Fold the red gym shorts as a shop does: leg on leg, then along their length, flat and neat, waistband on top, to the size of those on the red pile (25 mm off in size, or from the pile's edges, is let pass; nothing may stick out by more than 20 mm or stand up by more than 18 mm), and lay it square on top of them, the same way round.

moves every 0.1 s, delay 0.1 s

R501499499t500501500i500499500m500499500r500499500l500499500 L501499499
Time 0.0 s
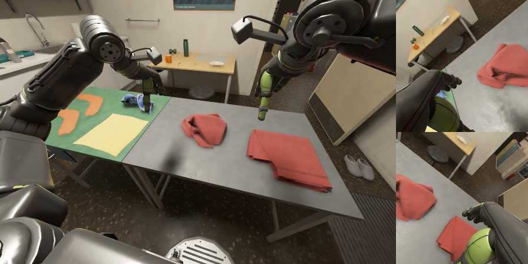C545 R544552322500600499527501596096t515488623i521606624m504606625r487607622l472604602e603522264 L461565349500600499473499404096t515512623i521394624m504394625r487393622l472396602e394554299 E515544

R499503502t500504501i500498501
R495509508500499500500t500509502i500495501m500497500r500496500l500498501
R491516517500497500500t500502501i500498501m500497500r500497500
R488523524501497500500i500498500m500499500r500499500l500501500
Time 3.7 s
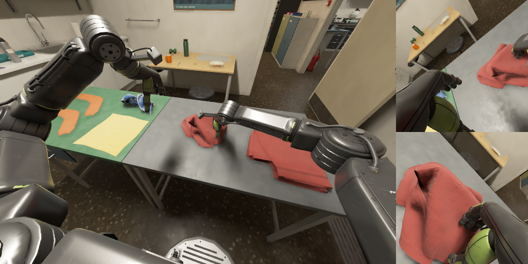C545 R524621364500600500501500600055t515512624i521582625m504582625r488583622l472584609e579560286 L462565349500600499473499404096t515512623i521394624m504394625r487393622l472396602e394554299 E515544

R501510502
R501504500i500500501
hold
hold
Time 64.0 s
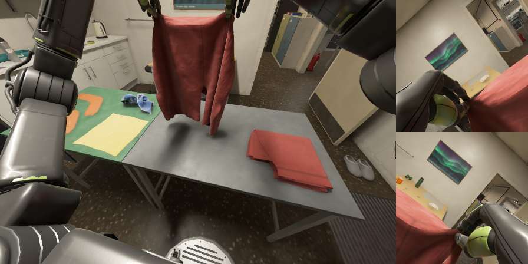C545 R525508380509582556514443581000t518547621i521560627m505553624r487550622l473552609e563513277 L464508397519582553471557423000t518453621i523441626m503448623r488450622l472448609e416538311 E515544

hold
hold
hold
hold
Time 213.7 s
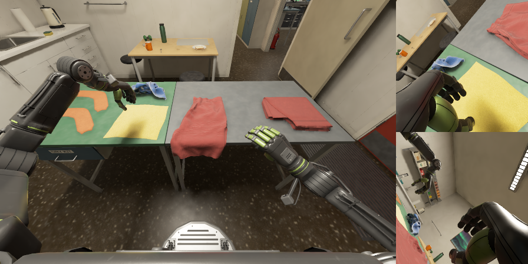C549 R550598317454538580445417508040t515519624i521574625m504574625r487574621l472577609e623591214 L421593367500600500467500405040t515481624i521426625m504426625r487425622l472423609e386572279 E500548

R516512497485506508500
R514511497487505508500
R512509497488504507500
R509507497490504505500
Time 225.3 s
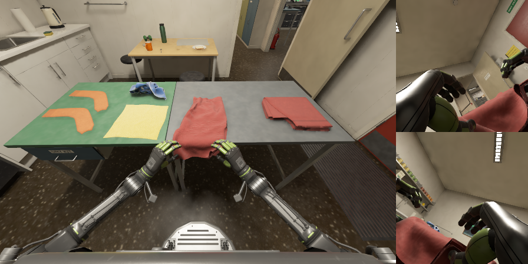C549 R520629327434531568478405522049t516516624i521579625m504580625r487579621l473581609e595622229 L476629327568531566478595479046t515483624i521423625m504421625r487423622l473422609e396617233 E500548

Ri500501500m500499500l500501500 Lt500504500i500497500m500500501r500496500l500496500
Ri500501500r500502500 L500499501t500504500i500497500
R500500500
L500500500
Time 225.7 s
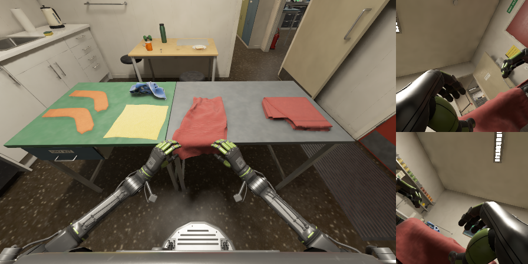C549 R520629327434531568478405522050t515515624i521579625m504580625r487580621l473581609e595622229 L476629328568531566478595479048t515484624i521421625m504421626r488421622l473419609e396617233 E500548

hold
hold
hold
hold
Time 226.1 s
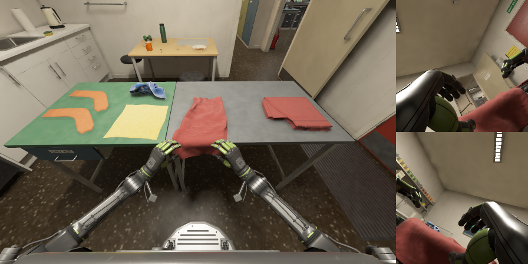C549 R520629327434531568478405522050t515515625i521579625m504580625r487580621l473581609e595622229 L476629327568531566478595479049t515485624i521421625m504421626r488420622l473418609e396617233 E500548

hold
hold
hold
hold
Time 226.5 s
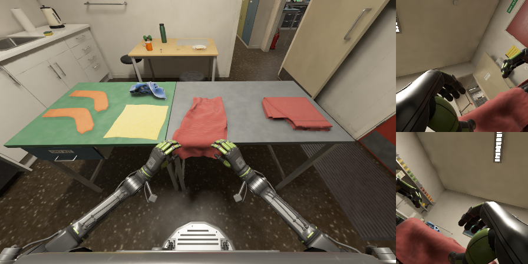C549 R520629327434531568478405522050t515515625i521579625m504580625r487580621l473581609e595622229 L476629327568531566478595479049t515485624i521421625m504421626r488420622l473418609e396617233 E500548

hold
hold
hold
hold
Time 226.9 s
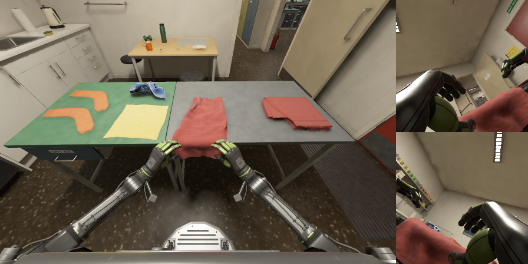C549 R520629327434531568478405522050t515515625i521579625m504580625r487580621l473581609e595622229 L476629327568531566478595479049t515485624i521421625m504421626r488420622l473418609e396617233 E500548

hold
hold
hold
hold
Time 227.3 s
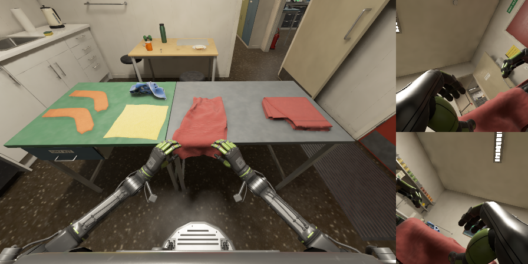C549 R520629327434531568478405522050t515515625i521579625m504580625r487580621l473581609e595622229 L476629327568531566478595479049t515485624i521421625m504421626r488420622l473418609e396617233 E500548

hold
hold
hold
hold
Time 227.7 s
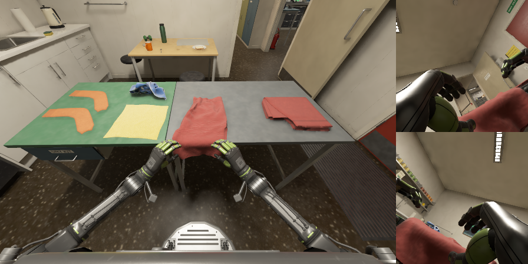C549 R520629327434531568478405522050t515515625i521579625m504580625r487580621l473581609e595622229 L476629327568531566478595479049t515485624i521421625m504421626r488420622l473418609e396617233 E500548

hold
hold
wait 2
R504501499502498500500t500499500i500501500r500501500l500501500 L498501500502501501500t500501500m500499500l500499500
R507502498505497499500t500497500i500502500m500502500r500502500l500503500 L495503499504502502500t500503500i500498500m500497500r500498500l500498500
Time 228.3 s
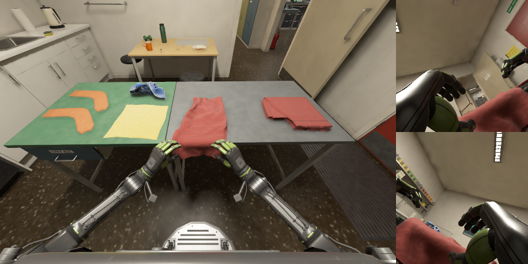C549 R520629327433531568478405522050t515515625i521579625m504580625r487580621l473581609e595622229 L476629327568530566478595479049t515485624i521421625m504421626r488420622l473418609e396617233 E500548

R511504498508496497500 L492504498507504503500l500498500
R514506498510495496500t500497500i500503500m500503500r500503500l500503500 L490505498510506504500t500503500i500497500m500497500r500497500l500497500
R516507498511494496500 L489506498512506504500t500502500
R515507498512494496500t500497500i500503500m500503500r500503500l500502500 L489507498512506504500t500503500i500497500m500497500r500496500l500497500
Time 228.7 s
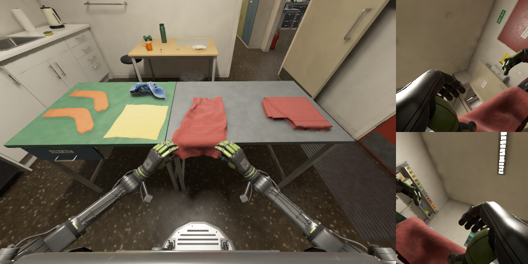C549 R525631326430525567472404508055t515512625i521582625m504582625r487583621l472585609e598620232 L472631327571526565472596493055t515488624i521418625m504418626r487418622l472415609e394615236 E500548

R514506499512493496500l500502500 L490507499512507504500
R514507499513493496500t500496500i500503500m500504500r500504500l501501500 L490506500513507504500t500504500i500496500m500496500r500496500l500497500
R513507500514493496500r500503500 L491507500513507505500l500499500
R511506500514493495500t500496500i500504500m500504500r500504500l500501500 L492507500513507505500t500504500i500496500m500496500r500497500l501500500
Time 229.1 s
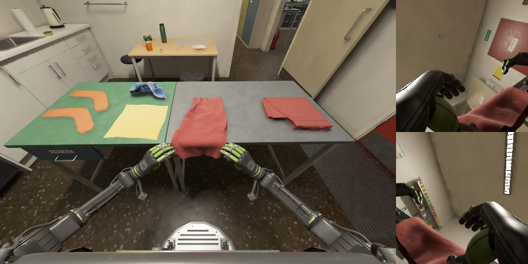C549 R532634325425517564467407486062t515508625i521585625m504586625r487586621l473587609e600618238 L467634326576517562467593515062t515492624i521415625m504414626r487414622l472412609e394614241 E500548

R509505500513493495500 L493506500514507504500l500498500
R507506500513493496500t500497500i500503500m500502500r500502500l500502500 L495506500514507504500t500503500i500498500r500498500l500498500
R503507502514494496500 L497507502514506504500l500498500
R500508504514496497500l500502500 L499508504514504503500l500499500
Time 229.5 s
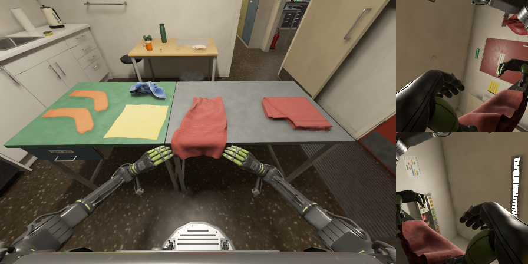C549 R535637325419509558464415463069t515505625i521589626m504589625r487589621l473589609e598617246 L465637326582510557464585538069t515495624i521412625m504411626r487411622l472410609e397615249 E500548

R500509508513498498500l500502499 L500509508512502502500
R499509512511500499500 L500509512511501501500
R498507514511500500500 L501508514511500500500l500499500
R497506514511500500500l499503499 L502506514510500500500
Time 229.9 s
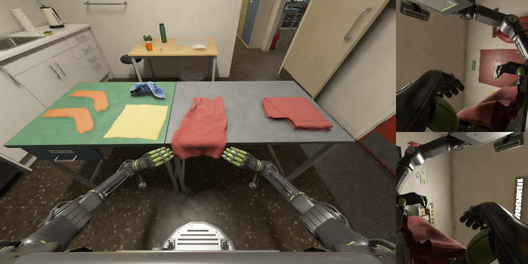C549 R535641329418500557463424446070t515504625i521589626m504589625r487589621l473588609e591618255 L465641330583501555463575554070t515496624i521411625m504411626r487411622l472410609e405616258 E500548

R495504511509500500500 L504504512509500500500
R492502508507500500500 L507502508507500500500
R488500505 L511500504504500500500
R485498502 L513499502
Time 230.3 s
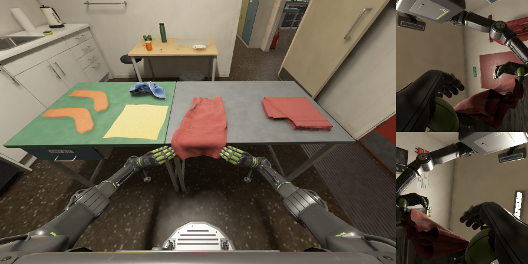C549 R532643334418492556463432437070t515504625i521589626m504589625r487589621l473589609e582617266 L467643335583493555464568563070t515496624i521411625m504411626r487411622l472409608e414616268 E500548

R484498500 L514499501
R484499500 L514499500
R484499500 L513499500
R485499500 L513499500
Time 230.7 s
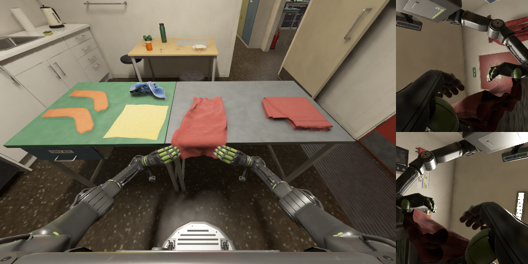C549 R525643335418493556463432437070t515504625i521589626m504589625r487589621l473589609e579618267 L473643335583493555464568564070t515496624i521411625m504411626r487411622l472409608e417616269 E500548

R489499499 L510499499
R493499499 L506499499
R496499499
L501499499
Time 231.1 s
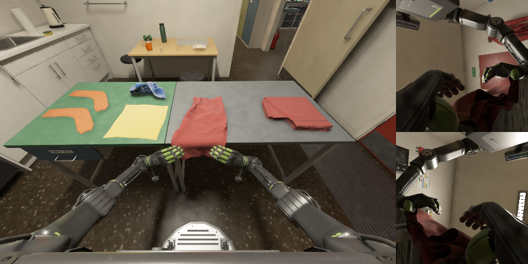C549 R521643335418493556463432437070t515504625i521589626m504589625r487589621l473589609e577619266 L477643335583493555464568564070t515496624i521411625m504411626r487411622l472409608e419617268 E500548

hold
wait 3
R501498499 L500498499
hold
hold
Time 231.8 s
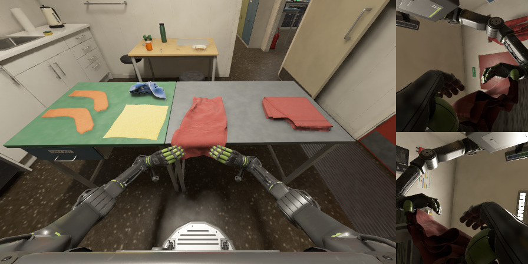C549 R521642335418493556463432437070t515504625i521589626m504589625r487589621l473589609e577619266 L477643335584493555464568564070t515496624i521411625m504411626r487411622l472409608e419617268 E500548

R500499499
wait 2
L501499500t500501500i500498500m500498500r500498500l500499499
L502499502t500504500i500495500m500495500r500495500l500496499
L504499503501500500500
L506498503t500504500i500496500m500496500r500496500l500496499
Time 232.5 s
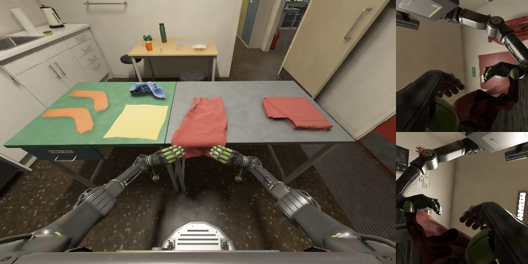C549 R521642335418493556463432437070t515504625i521589626m504589625r487589621l473589609e577619266 L478643336583493555464568564075t515498624i521408625m504408626r487407622l472406607e419617269 E500548

L507498503t500503500
L507499502t500503500i500498500m501498500r500498500l500499499
L507498501
L507498501i500498500m500498500r500498499l500498499
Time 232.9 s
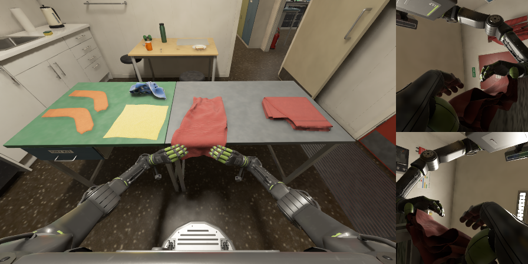C549 R521642335418493556463432437070t515504625i521589626m504589625r487589621l473589609e577619266 L481642338583493555464568564082t515502624i521405626m504405626r487404622l472405607e422617271 E500548

L508498501
L508498501r500499500
L506498500
L503498499
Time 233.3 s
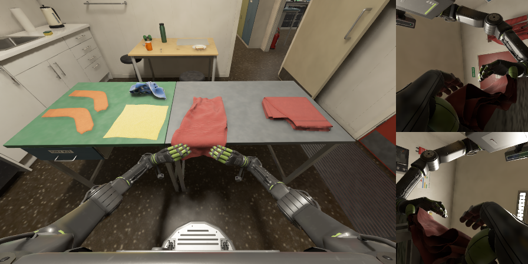C549 R521642335418493556463432437070t515504625i521589626m504589625r487589621l473589609e577619266 L484642338583493555464568564084t515503624i522403625m504404626r487403622l473405607e423617271 E500548

L501498499
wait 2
R499499499t501502500i500499500m500499500r500494500l500497500 Lt500496501i499501501r500506500l500502501
R498499499501500500500t501509500i500496500m500497500l500497500 L500500499t501490501i499505501m500502500
R498499499t500504500m500495500r500496500 L500500498t500495500i500504500m500504500r500504500l500503501
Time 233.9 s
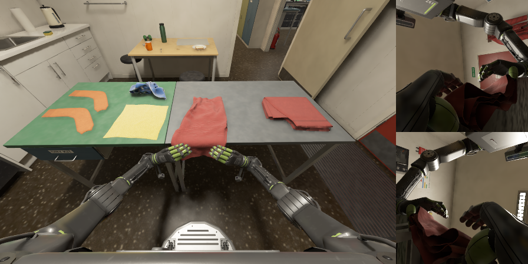C549 R521642335418493556463432437070t515504625i521589626m504589625r487588622l473588609e577619266 L485642338583493555464568564084t515502624i521403626m504404626r487404622l473405607e423617271 E500548

R498499499t500504500i500496500m500495500r500496500l499501499 Lt500493499i500507499m500510500r500504500l500505502
R498500499t500503500i500495500m500495500l499503498 L500499498t500499499i500507499m500505500r500504500l500503501
R498500499500500499500t500504500i500495500m500495500r500495500l499497498 L500499498t500492500i500510500m500509500r500510500l500507501
R498499499t500504500i500495500m500495500r500496500 L500500497t500495500i500505500m500505500r500505500l500504500
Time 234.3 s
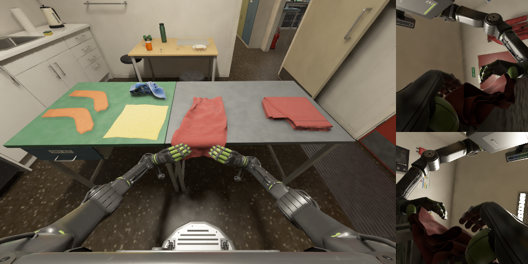C549 R520643335418492556463432437058t515510625i521584626m504583625r487582622l474582611e576619266 L485642338583493555464568564067t515494624i521411625m504411626r487411622l473410609e423617271 E500548

Rt500504500i500495500m500495500r500495500l499501499 L500500497t500490500i500509500m500510500r500509500l499507499
R499499499501500500500t500504500i500495500m500495500r500495500l499511499 L500499497t500497500i500505500m500505500r500505500l499504498
Rt500504500i500495500m500495500r500495500 L500499497t500497500i500505500m500506500r500505500l499504498
Rt500504500i500495500m500495500r500496500 L500499497t500497500i500505500m500506500r500505500
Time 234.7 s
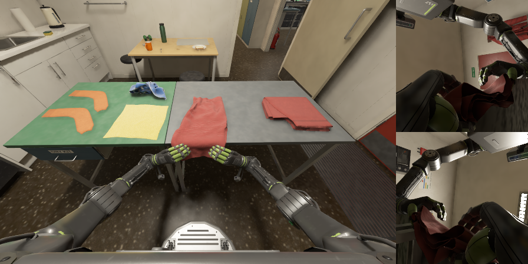C549 R519643335418493556462433436047t515515625i521577626m504577625r487576622l472585610e577619266 L485642337583493555464568564050t515486624i521421626m504420626r487420622l473420610e423618270 E500548

Rt500504500i500495500m500495500r500495500 L499499497501499500500t500496500i500505500r500505500l500505500
Rt500504500i500495500m500496500 L499499497t500496500i500506500m500506500r500505500
R500499498t500504500i500495500m500496500r500496500 L499499497t500496500i500506500m500506500r500506500l500506500
Rt500504500r500498500 L499498497t500496500
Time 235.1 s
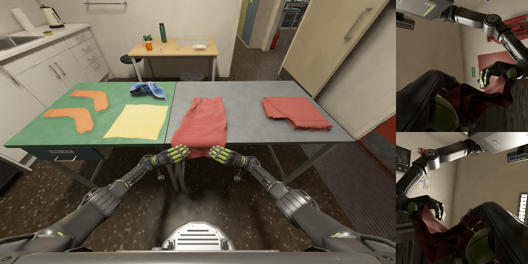C549 R519643335418493556462433436036t515520625i521571626m504571625r487571622l472590609e576619266 L485642336583493555463567564041t515483624i521427626m504426626r487426622l472425609e422618269 E500548

R500499498t500505500i500497500m500497500r500497500 L499499497t500495500i500504500m500504500r500505500l500504500
R500498498t500505500i500498500 Lt500495500
R500499497t500505500i500497500m500497500r500497500 L500499497t500495500i500503500m500503500r500503500l500504500
Rt500503499m500499499r500494500 L499498497t500495500
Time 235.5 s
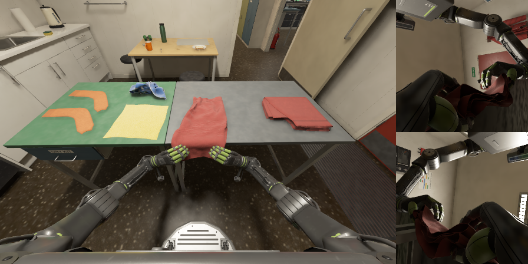C549 R519643334418493556462433436027t515525625i521567626m504567625r487567622l472590609e577619266 L484642335583493555463567564031t515478625i521432626m504432626r487432622l472429609e421618268 E500548

R500499498t500509498i500494499m500497499r500493500 L499499497t500497499i500503499m500502499r500507500l500507500
Rt500503499i500498499m500499500r500495500l500490500 L499499497t501490498i500506499m500504499r500507500l500507500
R500499498t500508498i500495499m500498500l500478500 Lt500495500i500503500m500504500r500503500l500502500
R500499497t500497501i500501501m500501501r500499500l500493500 L499499498
